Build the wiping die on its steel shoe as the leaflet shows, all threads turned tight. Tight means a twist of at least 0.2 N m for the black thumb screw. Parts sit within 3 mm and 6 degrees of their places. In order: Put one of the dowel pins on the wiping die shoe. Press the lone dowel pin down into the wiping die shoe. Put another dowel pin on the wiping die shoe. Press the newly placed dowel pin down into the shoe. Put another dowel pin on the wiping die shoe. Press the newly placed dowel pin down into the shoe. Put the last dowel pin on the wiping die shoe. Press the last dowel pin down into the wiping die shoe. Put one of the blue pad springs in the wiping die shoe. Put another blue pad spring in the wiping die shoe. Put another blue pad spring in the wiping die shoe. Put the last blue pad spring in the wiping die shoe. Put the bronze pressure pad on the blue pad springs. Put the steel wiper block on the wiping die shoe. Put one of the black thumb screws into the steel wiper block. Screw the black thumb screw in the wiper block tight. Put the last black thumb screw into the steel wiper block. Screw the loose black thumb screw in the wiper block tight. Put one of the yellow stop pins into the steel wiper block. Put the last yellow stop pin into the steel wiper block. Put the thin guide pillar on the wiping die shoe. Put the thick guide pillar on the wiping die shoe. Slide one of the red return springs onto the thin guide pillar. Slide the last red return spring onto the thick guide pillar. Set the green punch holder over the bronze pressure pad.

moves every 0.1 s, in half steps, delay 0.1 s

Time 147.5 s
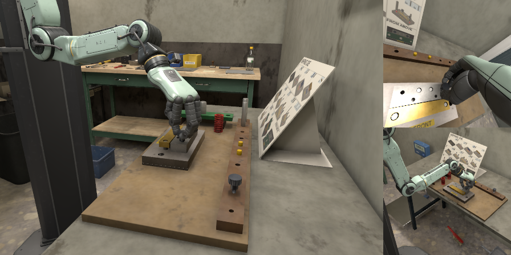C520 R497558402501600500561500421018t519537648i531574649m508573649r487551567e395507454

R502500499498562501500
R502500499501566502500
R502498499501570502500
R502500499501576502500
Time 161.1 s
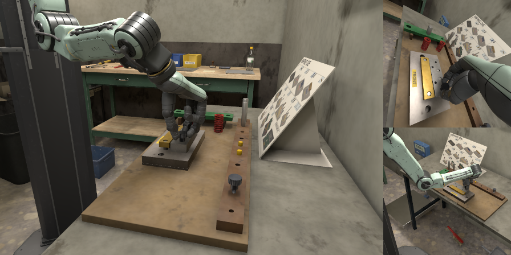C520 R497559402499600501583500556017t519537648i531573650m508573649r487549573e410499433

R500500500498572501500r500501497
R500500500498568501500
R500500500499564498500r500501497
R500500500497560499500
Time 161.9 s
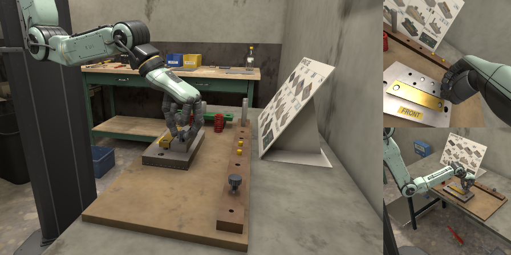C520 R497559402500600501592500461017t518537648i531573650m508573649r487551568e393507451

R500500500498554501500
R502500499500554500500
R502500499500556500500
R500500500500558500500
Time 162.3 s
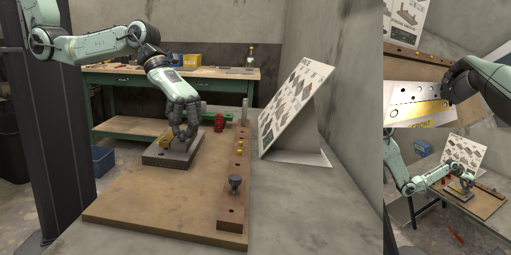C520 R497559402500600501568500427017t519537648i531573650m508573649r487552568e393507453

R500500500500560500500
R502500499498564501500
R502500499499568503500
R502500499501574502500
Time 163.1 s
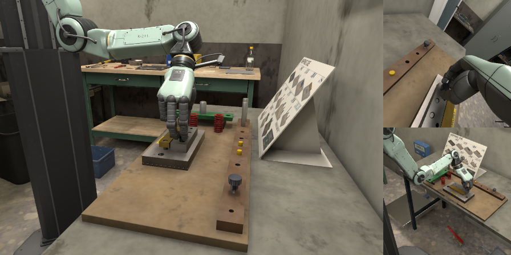C520 R497559402501600500468500405017t518537648i531573650m508573649r487552568e416501452

R499500498501584502500
R501500497503580501500t504513497i499495499
R499500498503576501500
R499498498503572501500
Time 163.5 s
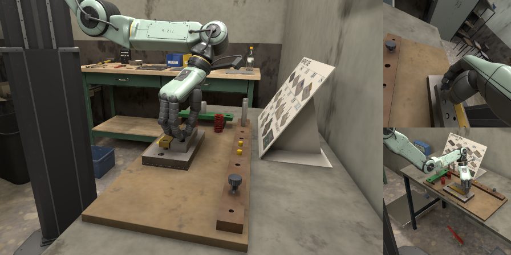C520 R497559402500600499419500442017t518537648i531573650m508573649r487552568e435489446

R499498498503564501500t503510498i499496499m499496499
R499500498503528501500t501504499i500498499m500499499
R499500498503488501500t499500500i500500499m500501500
R499500498502456499500t500499500i500501500
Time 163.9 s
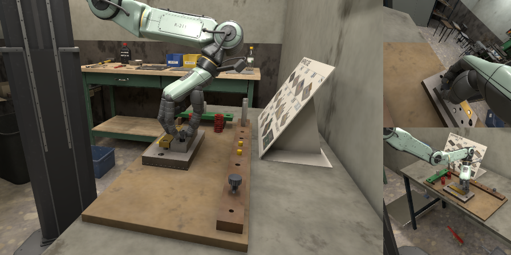C520 R497559402499600499405499470018t518536649i531573650m508574649r487552568e447478440

R499502498502434499500i500501500m500501500
R498502501502424499500t500499500m500501500
R499502503500420500500t500498500i500503500m500503500
R498502501500418500500t500495499i500507500m500506500r500499503
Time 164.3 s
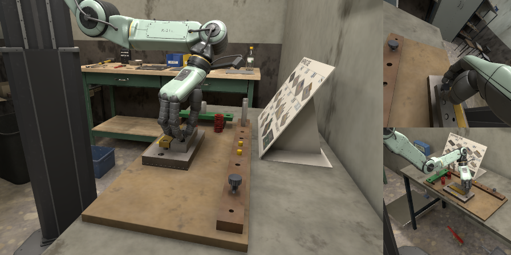C520 R497559402500600500430500428022t518534649i531574650m508575649r487552568e435490446

R498502501500416500500r500499506
R498502501500416500500t501498500r500499506
R498502501499416498500i499501500r500499507
R498502501501420497500r500499506
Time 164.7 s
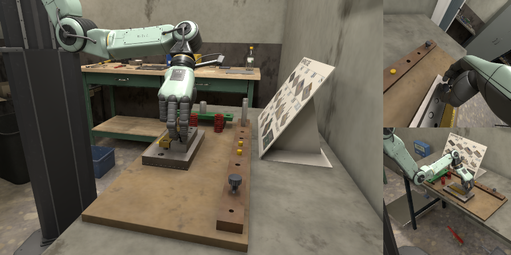C520 R497559402499600500487500401032t519530648i531581650m508581649r487550573e416501452

R498502501502426499500r500498505
R500502500499430498500r500499503
R500502500499434498500
R500502500502436499500
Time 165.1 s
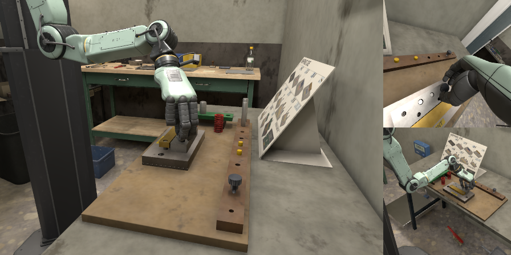C520 R497559402499600499541500409032t519531649i530581650m508581649r487548579e400506454

R500502500502440499500
R500502500501444497500
R500500500501444497500
R500500500502444499500
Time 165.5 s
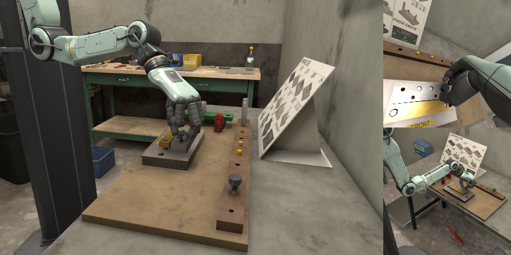C520 R497559402499600500577500436032t519531649i530581650m508581649r487549580e393507453

R500500500502444499500
R500500500502446499500
R499500498502446499500
R499500498500444500500
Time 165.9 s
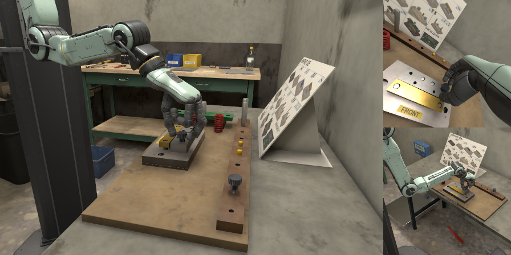C520 R497559402500600500598500479032t519531649i530581650m508581649r487549580e394507449

R500500500500442500500
R500500500502438499500
R500500500502434499500
R499500498500432500500
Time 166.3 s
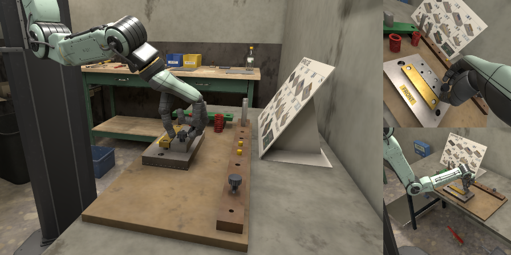C520 R497559402500600500597500526032t519531649i530581650m508581649r487549580e401504442

R499500498501426502500
R500500500501420502500
R502500499501418502500
R502500499501416502500
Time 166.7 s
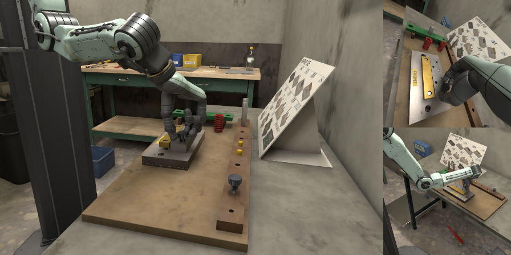C520 R497559402501600500565500576032t519531649i530581650m508581649r487549580e414497430

R500498500501416502500
R498498501501420502500t500501500
R498498501499426503500t500505500i500496500m500497500
R500500500499430503500m500496500
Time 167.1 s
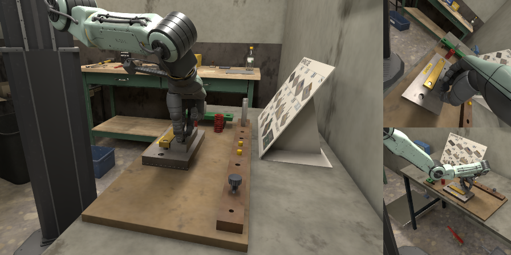C520 R497559402501600500517500599031t519531649i530581650m508581649r487549580e427487422

R501498502501452502500t500505500i500495500m500496500
Rt500504500i500495500m500496500
R498500501498496501500t500501500i500495500m500496500
Rt500499500i500495500m500496500
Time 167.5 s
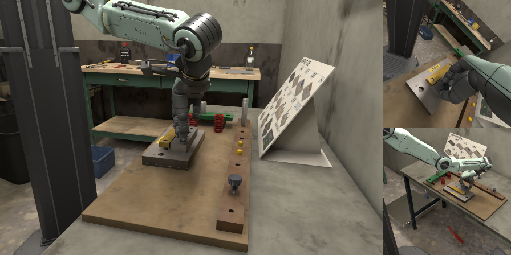C520 R497559402500600500488500599021t519536649i531575650m508575650r487549580e438476418

R498500501500502500500i500501500m500496501
R499500498500522500500t501505499i500498499m500500499
R499502498500548500500t501511498i500497499m500499499r500500498
R499502498500564500500t501514496i499493498m500496497r500500496
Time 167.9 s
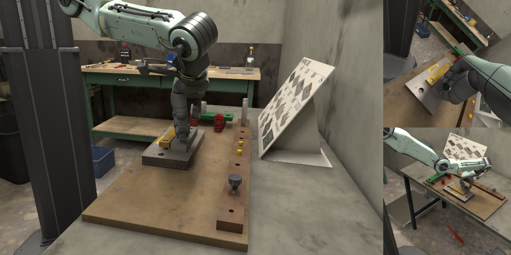C520 R497559402500600500506500600019t519536649i531574650m508574649r487549579e433482420

R497500499500572500500t502513496i499493498m500495498
R498500501500578500500i498492498m500494498r500500496
R499500503499582498500t503512497r500500497
R499500503499582498500r500500497
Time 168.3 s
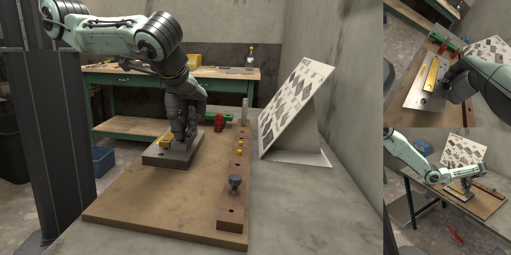C520 R497559402499600500553500585017t518537648i531574650m508574649r487549575e421492425

R500500500499584498500i499493498r500501497
R500500500499580498500
R500500500499576498500t503513497r500501497
R500500500499572498500
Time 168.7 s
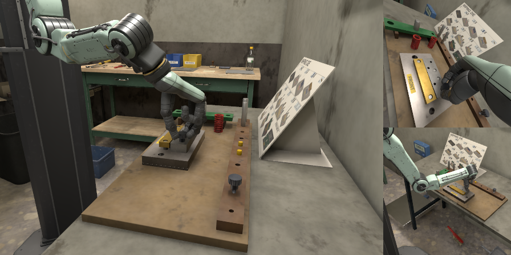C520 R497559402500600500592500538017t518537648i531573650m508573649r487550571e406502437

R500500500499566498500r500501497
R500500500500564500500
R501500502498560501500
R501500502497558499500r500501499
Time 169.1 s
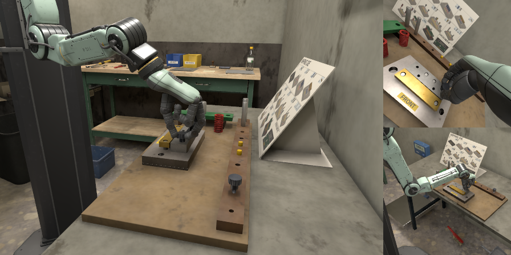C520 R497559402500600501599501489017t519537649i531573650m508573649r487551568e396506447

R500500500499558498500
R500500500500556500500
R500500500498554501500
R502500499498554501500
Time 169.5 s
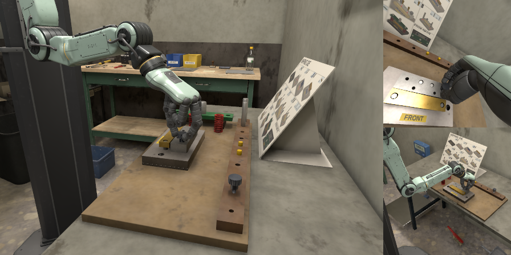C520 R497559402500600501585500448017t519537649i531573650m508573649r487551568e392507452

R502500499498554501500
R502500499498556501500
R502500499500558500500
R502500499500562500500
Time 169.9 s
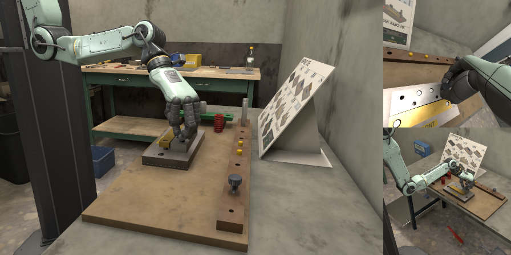C520 R497559402500600500556500417017t519537649i531573650m508573649r487551567e395507454

R502500499500566500500
R502500499500570500500
R502500499501574502500t504514497m499496499
R502500499501576502500
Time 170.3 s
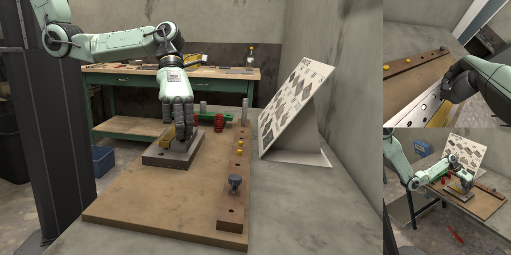C520 R497559402501600500508500400017t519537649i531573650m508573649r487551567e404505453

R502500499501580502500
R502500499501582502500
R501500497501582502500
R501500497502582504500
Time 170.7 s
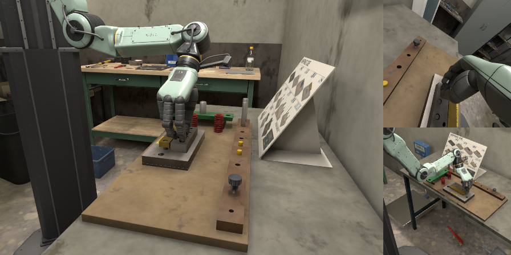C520 R497559402501600499442500418017t519537649i531573650m507573650r487551567e427495449

R501500497503580503500
R501500497503576501500
R499498498503570501500
R499498498503556501500t502509498i499495498m500498499
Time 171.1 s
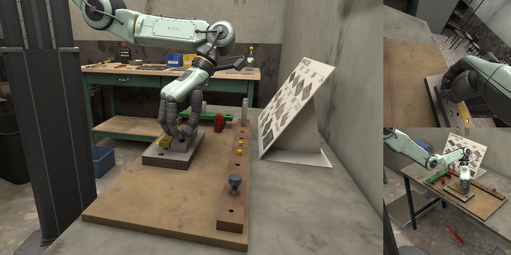C520 R497559402500600499407500463017t519537649i531573650m507573650r487551567e444481441

R498500496503516501500t500502500i500499500m500499500
R499500498503476501500t500499500i500501500m500501500
R497500499502448499500
R497502499502432499500t501499500i500501500m500501500
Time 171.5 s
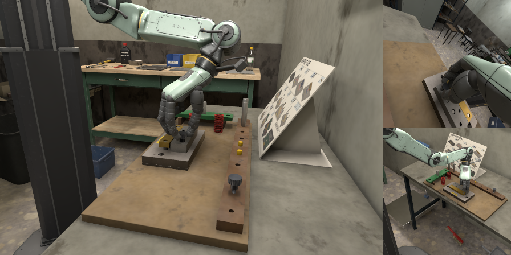C520 R497559402500600500409500459020t519536649i531575650m507574650r487551567e445480441

R500502500500422500500i500501500m500501500
R501502502500418500500t500497499i500504500m500504500
R498502501500416500500t500495499i500507500m500507500r500498504
R498502501500416500500m501506500r500497507
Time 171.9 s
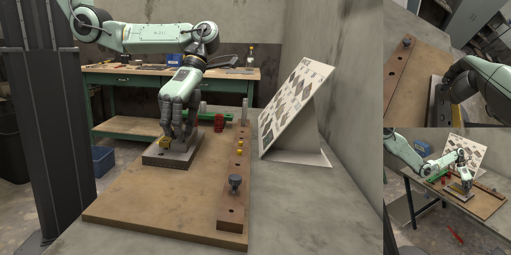C520 R497559402500600500447500415025t519533649i531577650m507577650r487551568e429494448

R498502501499416498500t500498500i500503500r500497508
R498502501499418498500r500499507
R498502501500422500500t500501500r500500505
R500502500500426500500
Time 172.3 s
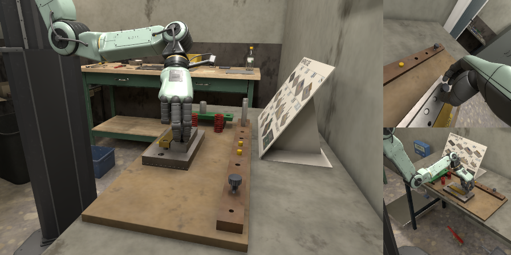C520 R497559402500600500506500400033t519530649i531581650m508582650r487548577e410503453

R500502500501430497500r500500502
R498500501501434497500
R498500501501438497500
R500502500502442499500
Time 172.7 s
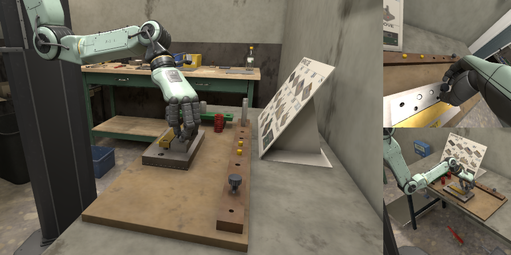C520 R497559402500600500555500416032t519531649i531581650m508582650r487548579e397507454

R502500499500444500500
R500500500499444498500
R500500500501444497500
R500500500502446499500
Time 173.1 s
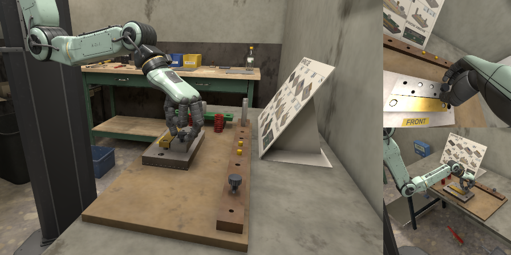C520 R497559402500600499585500448032t519531649i531581650m508582650r487548579e392508453

R500500500502446499500
R499500498502444499500
R499500498500442500500
R502500499500442500500
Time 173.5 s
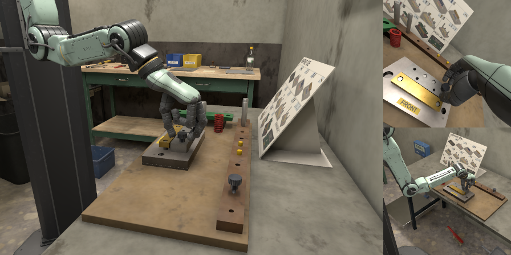C520 R497559402500600500599500488032t519531649i531581650m508582650r487548579e394507449

R500502500501438502500
R499500498501434502500
R499498498502430499500
R500500500502424499500
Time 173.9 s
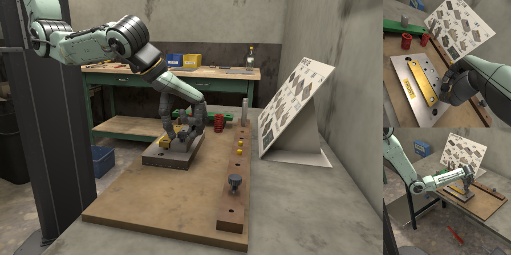C520 R497559402500600499593500536032t519531649i531581650m508582650r487548579e402504441

R500500500501420502500
R499500498501418502500
R500500500501414502500
R500500500499418503500
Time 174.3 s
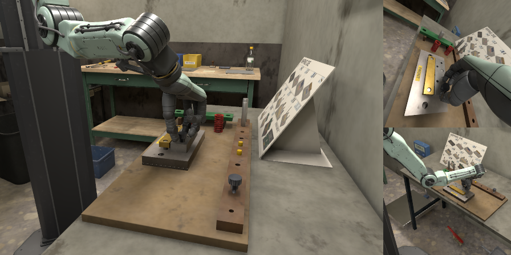C520 R497559402501600500555499583032t519531649i531581650m508582650r487548579e415496429

R500498500499422503500t500502500i500497500m500498500
R501498502501428502500t500505500i500494500m500494500
R500498500501436502500i500494500
R498498501499460503500t500504500i500493500m500494500
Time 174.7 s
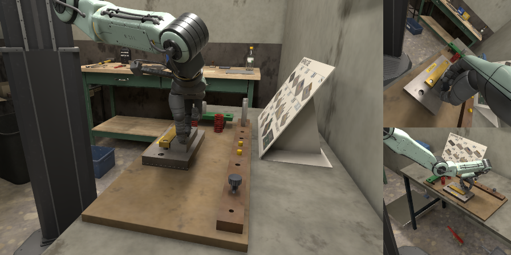C520 R497559402501600500501500600025t519534649i531577650m508578650r487548579e432482420

R498498501499486503500t500504500i500493500m500494500
R498498501t500504500i500498499m500494499
R500498500500500500500t500502499i499497499m500499499
R499500498t501507498i499496498m500497498r500500498
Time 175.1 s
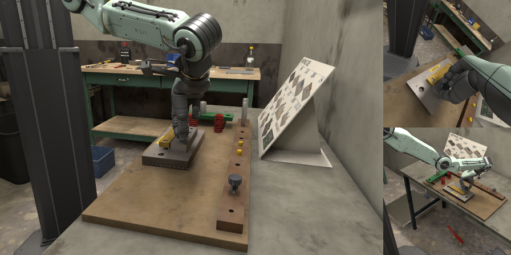C520 R497559402500600500488500599019t519535649i531573650m508574651r487548579e438476418

Rt501510497i499494498r500500496
Rt501509498m500496498
Ri499495499m499495498r500500496
Rt501509498r500500497
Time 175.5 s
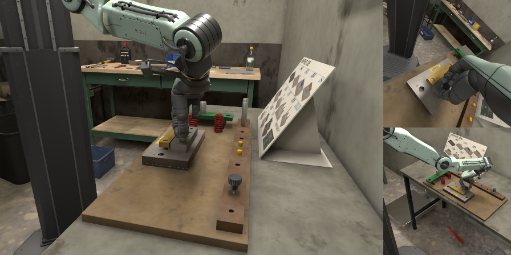C520 R497559402500600500488500599018t519536648i531573650m508574650r487548576e438476418

Rr500500497
Rr500501497
Ri499494498r500501497
Rt501510497r500501497
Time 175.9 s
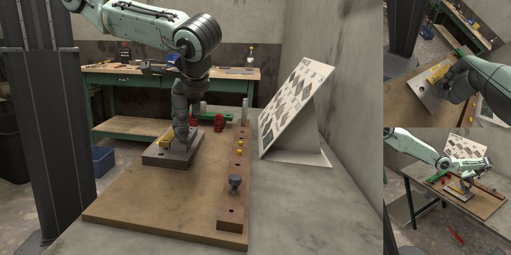C520 R497559402500600500488500599018t519536648i531573650m508574650r487549572e438476418

Rr500501497
R499498498500512500500t502518495i498491497m500491496r500501498
R499498498500538500500t504530489i497485494m500486493
R500498500500558500500t506538484i496480492m499481491r500501500
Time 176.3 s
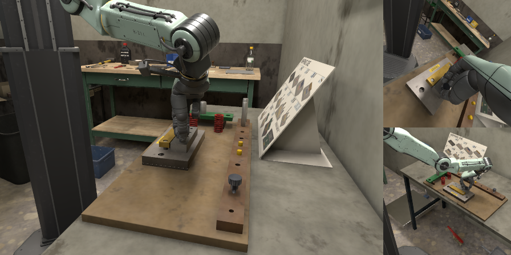C520 R497559402499600500496500600017t519537648i531572650m508574650r487550569e437477418

R500498500499570498500t506539482i496479491m499480490r500501499
R500498500499576498500t506539482i496478491
R500498500499580498500
R500498500500582500500
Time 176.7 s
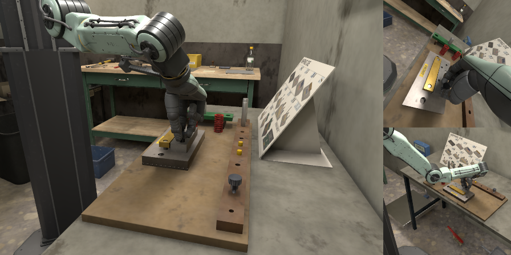C520 R497559402500600500549500587015t519539648i532572650m508573649r487551568e422491424

R500498500500582500500
R500498500499580498500
R500498500499576498500
R502498499498574501500
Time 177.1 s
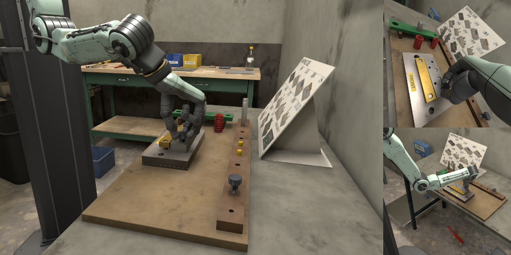C520 R497559402500600501593500536015t519539648i532571650m508573649r487551568e403503439

R502498499498570501500
R502498499499564498500
R501498497499560498500
R501498497498558501500
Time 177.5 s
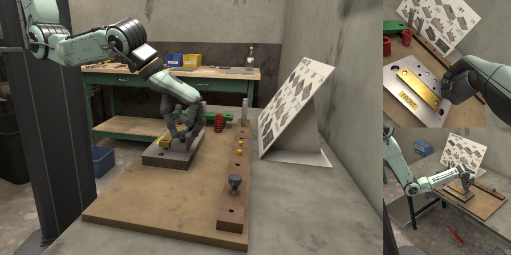C520 R497559402500600501600500492014t516538648i532570649m508573649r487551568e396506447

R501498497498558501500t511539482i495481492m498479490
R500498496500556500500
R499498494500556500500t515540483
R500496496498556501500
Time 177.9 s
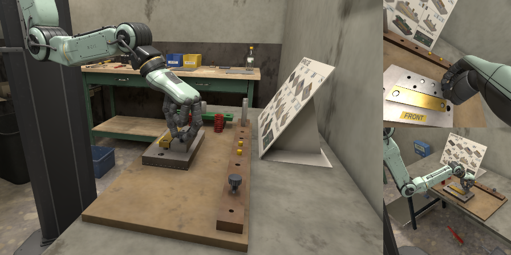C520 R497559402500600501588500452013t512539647i532569649m506573649r487551568e392508452

R500496496498556501500t517539482i495481492
R499498494498558501500
R499496494499562503500
R497496495499554503500t520539482
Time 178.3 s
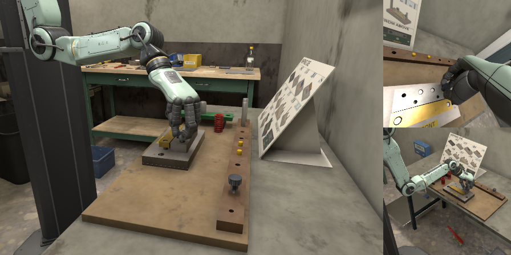C520 R497559403501600500560499420011t510540647i533567649m506573650r487551568e394507454

R497496493499530503500
Rt522539482m501479489
hold
Rt522540481
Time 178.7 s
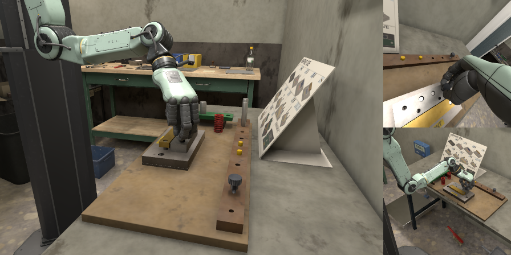C520 R497559402501600500544499410012t512539647i533567649m507573650r487551568e397507454

R497496495501512502500i494481491
R498498496501538502500
R498498496501548502500
R498496496501530502500t522540481i493480491m498478489
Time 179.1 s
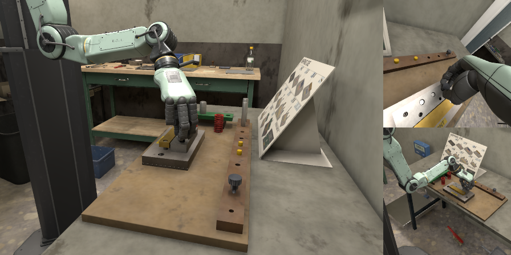C520 R497559402501600500529499404012t513539647i534568649m509573650r487551568e400506454

hold
Rt523541481
hold
Rt515526491i496487495m498486494
